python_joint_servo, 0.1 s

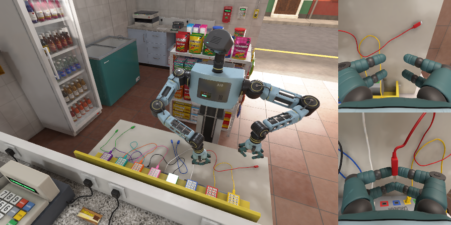R joints 67 18 -95 88 79 -68 -34, 395 33 72, -13 22 -97, -24 94 24, 3, tips 19 -9 106, 19 10 107, -19 4 109, -19 -4 109. L joints 50 86 -72 137 72 -78 -37, 314 288 155, 0 0 -100, 1 100 0, 30, tips 19 23 109, 19 -23 109, -19 -23 109, -19 23 109. Torso joints 783. Base. Camera 1133 87 1013, -75 -28 -61, -35 94 0
right.servo_j([1.164, 0.309, -1.665, 1.542, 1.382, -1.180, -0.601])
right.gripper.move(0.003)
right.move_thumb(0.019, -0.009, 0.106)
right.move_index(0.019, 0.010, 0.107)
right.move_middle(-0.019, 0.004, 0.109)
right.move_ring(-0.019, -0.004, 0.109)
left.servo_j([0.880, 1.494, -1.250, 2.399, 1.261, -1.363, -0.647])
left.gripper.move(0.030)
left.move_thumb(0.019, 0.023, 0.109)
left.move_index(0.019, -0.023, 0.109)
left.move_middle(-0.019, -0.023, 0.109)
left.move_ring(-0.019, 0.023, 0.109)
torso.move(0.783)
base.move(0.000, 0.000, 0.000)

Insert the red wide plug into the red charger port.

right.servo_j([1.054, 0.550, -1.513, 1.700, 1.558, -1.027, -0.608])
right.gripper.move(0.000)
right.move_thumb(0.019, 0.005, 0.094)
right.move_index(0.019, -0.011, 0.085)
right.move_middle(-0.019, -0.019, 0.082)
right.move_ring(-0.019, 0.018, 0.083)
left.servo_j([0.879, 1.495, -1.250, 2.400, 1.261, -1.362, -0.646])
left.gripper.move(0.029)
